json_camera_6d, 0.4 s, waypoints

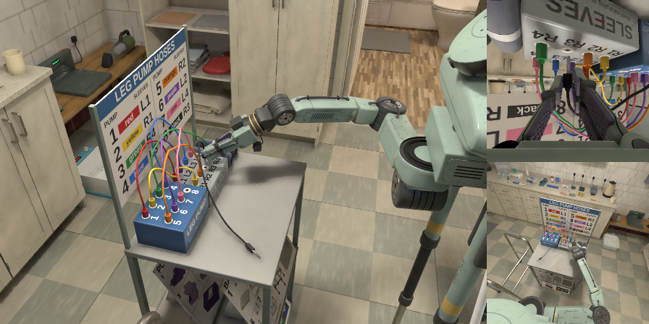R -101 -32 1264, -85 48 21, 14 60 -79, 15. Camera 858, -1 -80 -60
{"arm": {"position": [-0.101, -0.032, 1.264], "rotation": [0.502, 0.643, 0.579, 0.143, 0.598, -0.788], "gripper": 0.015}}

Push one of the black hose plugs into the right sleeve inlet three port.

{"arm": {"position": [-0.101, -0.025, 1.269], "rotation": [0.493, 0.640, 0.590, 0.143, 0.609, -0.780], "gripper": 0.006}}
